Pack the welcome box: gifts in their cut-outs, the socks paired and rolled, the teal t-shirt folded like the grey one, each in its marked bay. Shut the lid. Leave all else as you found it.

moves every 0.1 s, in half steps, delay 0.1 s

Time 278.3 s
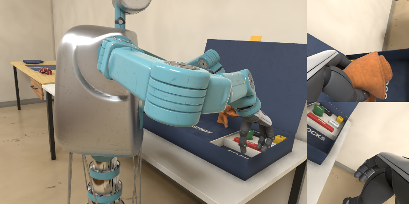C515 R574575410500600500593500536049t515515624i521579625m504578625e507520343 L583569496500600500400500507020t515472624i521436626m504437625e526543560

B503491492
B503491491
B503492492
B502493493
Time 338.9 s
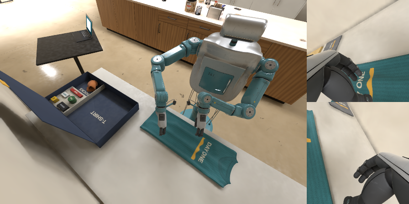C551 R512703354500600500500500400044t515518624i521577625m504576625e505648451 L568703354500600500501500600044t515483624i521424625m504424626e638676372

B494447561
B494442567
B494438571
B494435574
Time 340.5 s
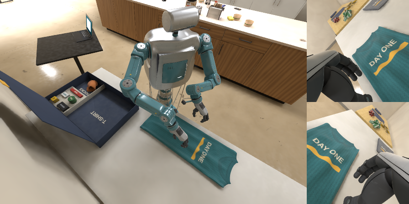C551 R538703334500600500575500434044t515518624i521577625m504576625e461648393 L575703376500600499426500567044t515483624i521424625m504424626e607676441

B497478526
B498485517
B498493508
hold
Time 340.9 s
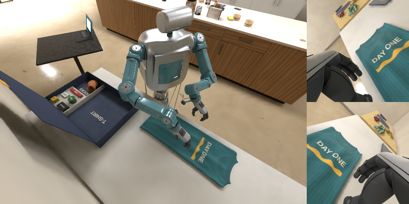C551 R540703334500600500579500439044t515518624i521577625m504576625e459648385 L574703378500600500421500561044t515483624i521424625m504424626e601676446

hold
hold
hold
hold
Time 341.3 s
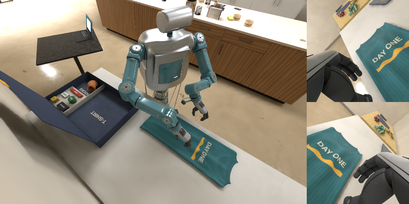C551 R541703334500600500579500439044t515518624i521577625m504576625e459648385 L575703378500600500421500561044t515483624i521424625m504424626e601676447

hold
hold
hold
R500512500 L500512500
R500528500 L500528500
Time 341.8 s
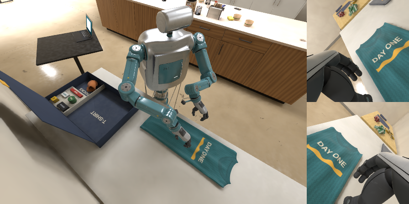C551 R541703334500600500579500439044t515518624i521577625m504576625e459648385 L574703378500600499421500561044t515483624i521424625m504424626e601676447

R498546500 L498546498
R498556500 L497556496
R498562500500500498500 L496562499
R498562498 L498562498500500498500
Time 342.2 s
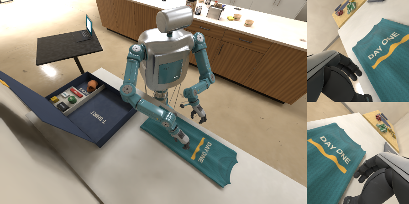C551 R540713334500600500580500439044t515518624i521577625m504576625e460652386 L574713378500600500421500561044t515483624i521424625m504424626e600679449

R498562500 L498562498
R498562500498502500500 L498562498
R498564500 L498562498498500500500e494514511
R498562500 L498562498
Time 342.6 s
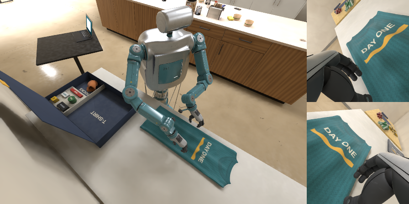C551 R540726334501600499579499439044t515518624i521577625m504576625e462659388 L574727378501600500421501561044t515483624i521424625m504424626e598684451

R500556500500500498500 L500556498
R500548500 L498548500
R500536500 L498536500
R500524500e510506502 L500524500
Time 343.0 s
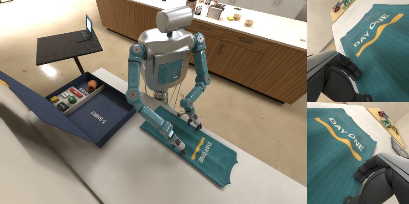C551 R540738334502600499579498439044t515518624i521577625m504576625e466665390 L573738377501600499421501561044t515483624i521424625m504424626e595686453

R500514500 L500512500
L500504500
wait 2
Rt500499501
Rt500504500i500495500m500495500 Lt500495500i500504500m500505500
R500504500 L500504500500500498500
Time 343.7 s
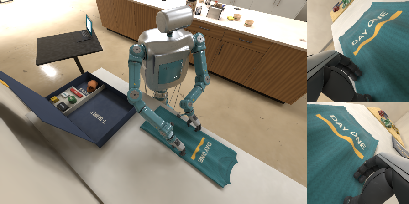C551 R540740334502600499579498439044t515518624i521577625m504576625e468666391 L573740377501600499421502561044t515483624i521424625m504424625e595687454

R500504500498500498500t500505500m500495500 Li500504500m500505500
Rt500504500i500495500m500495500 Lt500496500i500504500m500505500
R500504500500500500500t500504500m500495500 Lt500496500i500504500m500505500
R500504500t500504500i500495500m500495500 Lt500496500i500504500m500505500
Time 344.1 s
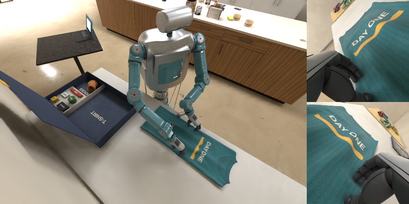C551 R540740334502600498579497439036t515521624i521572625m504571625e467666391 L573740377502600499421502561036t515479624i521428625m504429625e594687454

Rt500504500i500495500m500495500 Lt500495500i500504500m500505500
Rt500505500i500495500m500495500 Lt500495500i500504500m500505500
Rt500505500i500495500m500495500 Lt500494500i500504500m500506500
Rt500505500i500495500m500494500 Lt500494500i500504501m500506500
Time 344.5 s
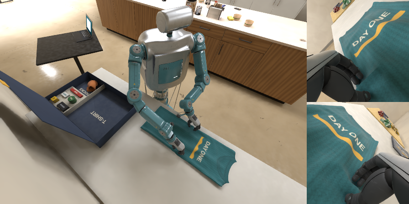C551 R540740334502600498579498439027t515524625i521566625m504565626e467666391 L573740377502600499421502561026t515475625i521433625m504435626e594687454

Rt500506500i500495500m500494500 Lt500494499i500504500m500506499
Rt500506500i500495500m500494500 Lt500494500i500505500m500506500
Rt500506500i500494500m500494500 Lt500494500i500507500m500506500
Rt500507499i500494499m500493499 Lt500494500i500506500m500506500
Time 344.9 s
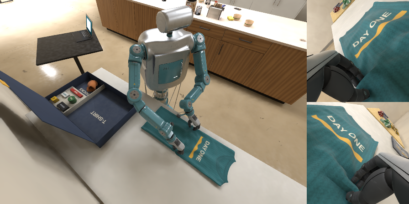C551 R540740334502600498579497439017t515528625i521560626m504559626e467666391 L573740377502600499421502561016t515471625i521437626m504441626e594687454

Rt500507500i500494500m500493499 Lt500493499i500507499m500507499
Rt500507500i500494500m500493499 Lt500492499i500507499m500507499
Rt500502499i500495500m500498499 Li500507499m500506499
Ri499493499 Lt500498499m500506499
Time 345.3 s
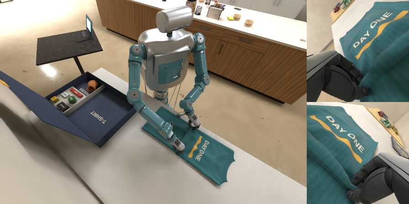C551 R540740334502600498579497439008t515532626i522555626m504555627e467666391 L573740377502600499421502561006t515466625i522444626m504448626e594687454

Rt501511497m500495498 Li499507499
Rt502522494i498488495m500491497
Rt503532489i498483492m501489495 Li500507498
Rt504533487i498482491m501490495 Lt501490498i499505498
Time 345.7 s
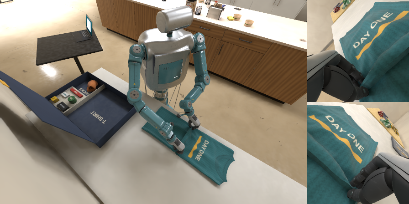C551 R540740334502600498579497439002t514533625i521550625m504552626e467666391 L573740377502600499421502561003t515468625i521448626m504452626e594687454

Rt504533486m501489494 Lt502479494i499511495m501506497
Lt503470488i498517492m501510495
Lt504468486i498519490m501511493
hold
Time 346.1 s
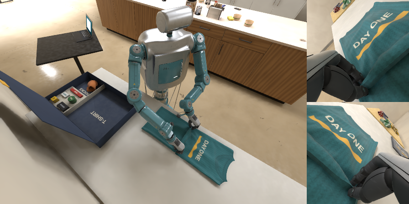C551 R540740334502600498579497439001t515535625i522551626m504552626e467666391 L573740377502600499421502561001t515466625i522449626m504451626e594687454

Li499519491m501512493
hold
hold
Lt504468487
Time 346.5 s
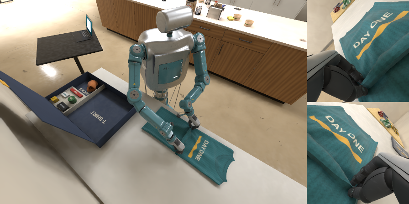C551 R540740334502600498579497439001t515535625i522551626m504552626e467666391 L573740377502600499421502561000t514466625i521449625m503451626e594687454

Li497519491
Lt504468486
Li497520491
hold
Lt504467486
Lm503511494
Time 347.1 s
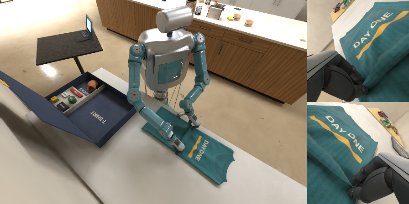C551 R540740334502600498579497439001t515535625i522551626m504552626e467666391 L573740377502600499421502561000t515466625i521451625m502452626e594687454

hold
Li497519491
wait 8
R500496500 L500494500
R500484500 L500484500
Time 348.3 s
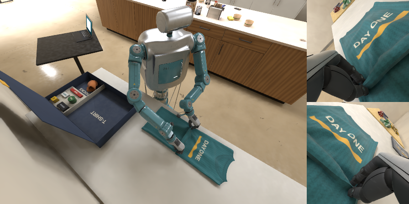C551 R540740334502600498579497439001t515535625i522551626m504552626e467666391 L573740377502600499421502561000t515466625i522451625m504451626e594687454

R500468498500500498500i497480490 L500468500498500498500
R500454500 L500456500
R500450500498500498500 L500450500498500498500
R500450500498500498500 L500450500e513484490
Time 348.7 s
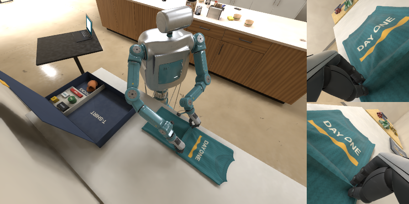C551 R540734334503600498579497439001t515536625i521551626m504552626e464663390 L573734377503600498421503561000t515466625i522451625m504451626e596686453

R500452500 L500452500500500498500e512482488
R500452500500500498500 L500452500500500498500
R500452500500500498500 L500452500500500498500
R500452500500500498500 L500454500500500498500
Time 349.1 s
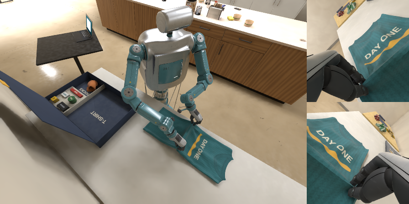C551 R540724334504600497579495439001t514536625i521551626m504552626e460659388 L573723377504600497421505561000t515466625i522451625m504451626e598683451

R498458500500500498500 L500456500
R500462500498500498500e489478496 L500462500498500498500
R500470500 L498472500
R500480500 L500480500
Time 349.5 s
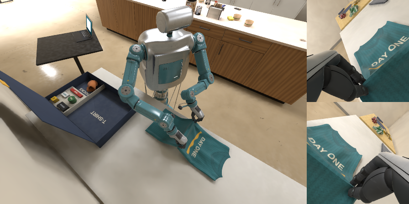C551 R540714334505600496579493439001t514536625i521551626m504552626e457654387 L573714377505600496421506561000t515466625i522451625m504451627e599680449

R500492500
hold
L500500500
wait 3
R500490500499500496500 L502490498500502498500
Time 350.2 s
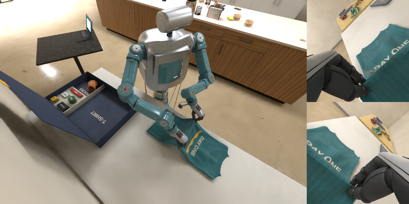C551 R540712334505600496579493439001t514536625i521551626m504552626e457653387 L573711377505600496421507561000t515466625i522451625m504451627e599680449

R500476500497500494500 L502478498497502496500
R500462500495502493500 L504462497495502493500
R502452498493502493500 L506454497493502491500
R502448498493502491500 L505448495493502491500
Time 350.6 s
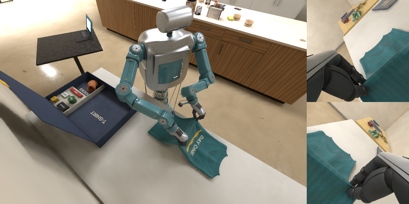C551 R540706334509599493578488438001t514536625i521551626m504552626e454652387 L574706377509599493422511562000t515466625i522451625m504451627e599678448

R502448500493502491500 L506448497493502491500e512476486
R500450500493504491500 L505448495493504491500
R502450500493504491500 L507450495492504489500
R502448500492504489500 L509450495492504489500e518464485
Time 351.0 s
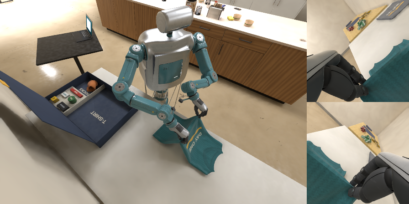C551 R541695333516598487575480437001t514536625i521551626m503552626e450649387 L575695375515598487425520563000t515466625i522451625m503451627e601673445

R502448500490504489500 L509448495490504489500e533440481
R502450500490506489500 L511450494490506489500e534438483
R502452500490506487500 L511450494490506489500e524452488
R502452502488506488500 L511452492490506489500e519464493
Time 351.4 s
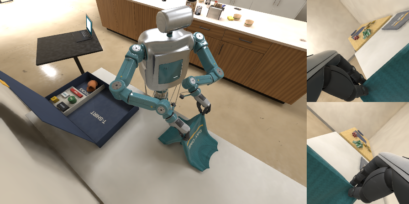C551 R541684333523595480571469437001t514536625i521551626m503552626e447647388 L578684374523595479429531563000t515466625i522451625m503451627e607663441

R502452502488506490500 L511450492488506488500
R502450502490506489500e488490502 L511450492488506488500
R502452502490506487500e490490502 L511450492490508489500
R502452502488508488500 L513452492490508489500
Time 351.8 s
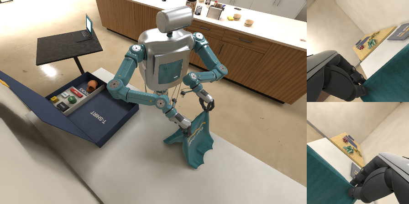C551 R542674333529592472566460436001t514536625i521551626m503552626e444646388 L580674372529591471434541563000t515466625i522451625m503451627e610657440

R503450504488508490500 L515452492488508490500
R505452505491510491500 L515452492489510492500
R505452505491510491500 L517452491491510491500
R505454507491510491500 L519454491491510491500
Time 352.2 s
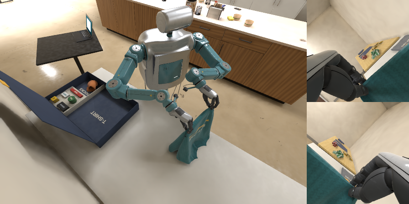C551 R543663333534586462557449436000t514536625i521551626m503552626e443645389 L584663370533586462443551564000t515466625i522451625m503451627e614652441

R503454508491512491500 L519454491491512491500e528472510
R505454507491512493500 L519454491491512491500
R505452507489512494500 L519454491491510493500
R507454509489512494500 L519454491489512494500
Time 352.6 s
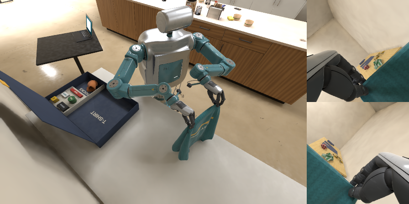C551 R544652335535581453549441435000t514536625i521551626m503552626e445645388 L588653367535581453451559565000t515466625i522451625m503451627e619646443

R509454509491512493500 L521454493489512494500
R512454512491512493500e521486493 L525454492491512493500
R514456514491512495500 L525454492491512495500
R514456514491512495500 L525456494491512495500
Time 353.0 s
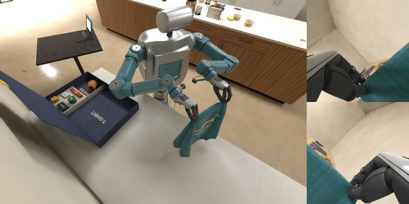C551 R546642336534576444540435436000t514536625i521551626m503552626e449643387 L593642365534576444460565564000t515466625i522451625m503451627e625643446

R514458514491512495500 L528456496491512495500
R514456514491512495500 L527456494491514495500e530480526
R515456516491512495500 L525458494491514495500
R514460514493512495500 L524462496491512495500
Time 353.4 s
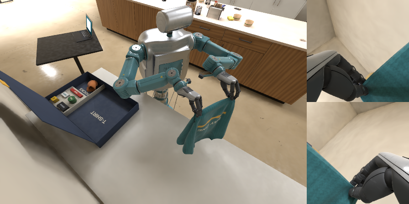C551 R549633339532571437532429437000t513536625i521551626m503552626e455641385 L598633363531571437468570563000t515465625i522451625m503451627e631639451

R514466510493510497500 L522464497493510497500
R509474507494508499500 L517472495495508497500
R505482505496506499500 L512482496496504499500
R503490504
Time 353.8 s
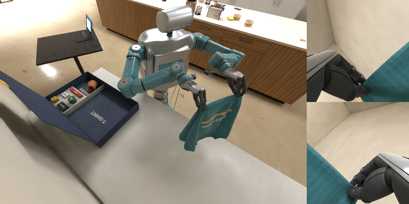C551 R551626341528567432526426438000t513536625i521551626m503552626e462638384 L602626362529567432474574562000t515465625i522451625m503451627e635637455

hold
L500500500
hold
hold
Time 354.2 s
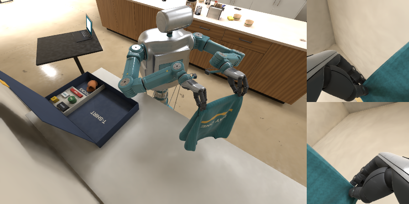C551 R552625341528567431525426438000t513536625i521551626m503552626e463638384 L602626362528567431474574562000t515465625i522451625m503451627e636637455

hold
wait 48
B500500497
B498498491
B496495482
